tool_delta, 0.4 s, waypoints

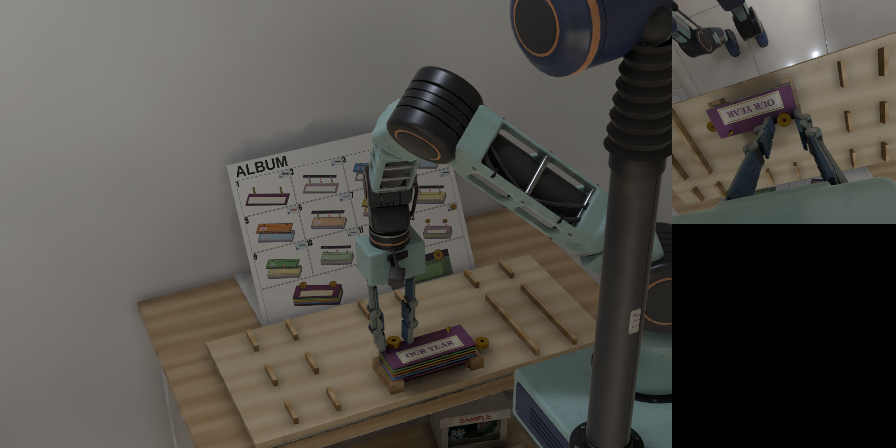R 40 1123 1454, 1 100 0, -94 1 -34, 36. Base. Camera 1214, -3 53 85, 100 5 0

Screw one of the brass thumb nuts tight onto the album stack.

R501503500500499397500 B499500500
